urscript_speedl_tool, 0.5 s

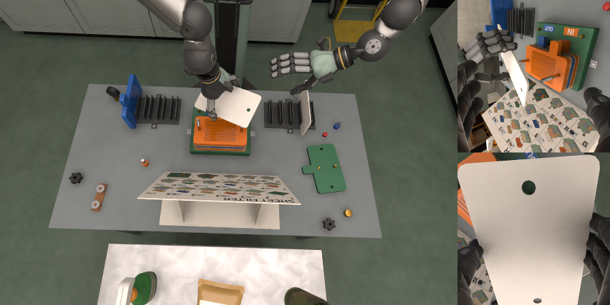R -2 681 451, 22 96 14, 42 -23 88, 108, tips 0 -64 146, 23 62 147, 0 62 147, -23 61 147. L 187 613 476, -78 63 2, 63 78 -3, 114, tips 0 66 145, 23 -66 147, 0 -66 147, -23 -65 147. Base. Camera 906, 2 93 37, 100 -3 0

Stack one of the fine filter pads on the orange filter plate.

speedl(in_tool([0.007, -0.089, 0.032, 0.29, 0.30, -0.73]), a=5) # right
rq_move(66) # right
set_thumb([0.000, 0.000, 0.000]) # right
set_index([0.000, 0.000, 0.000]) # right
set_middle([0.000, 0.000, 0.000]) # right
set_ring([0.000, 0.000, 0.000]) # right
speedl(in_tool([0.000, 0.000, 0.000, 0.00, 0.00, 0.00]), a=5) # left
rq_move(0) # left
set_thumb([0.000, 0.012, 0.000]) # left
set_index([0.000, -0.008, 0.000]) # left
set_middle([0.000, -0.007, 0.000]) # left
set_ring([0.000, -0.007, 0.000]) # left
set_base([0.000, 0.000, 0.000])
